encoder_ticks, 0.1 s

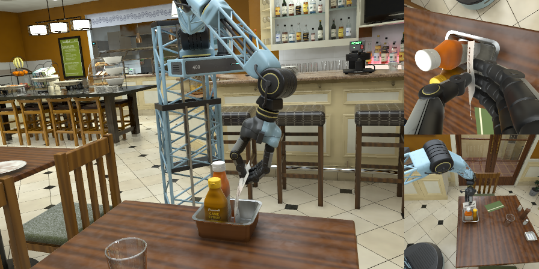R joints 27 72 32 76 -54 65 -31, 767 -176 187, -27 -22 -94, 53 78 -34, 0, tips 0 -11 175, 30 6 177, 0 8 178, -30 6 177. Torso joints 742. Camera 1626 -689 531, -89 39 -22, 42 91 -7
2359,2871,2417,2908,1439,2788,1701,0,0,-11,175,30,6,177,0,8,178,-30,6,177,742

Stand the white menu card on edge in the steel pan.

2372,2875,2422,2909,1434,2786,1723,0,0,-6,173,30,4,176,0,3,175,-30,4,176,743
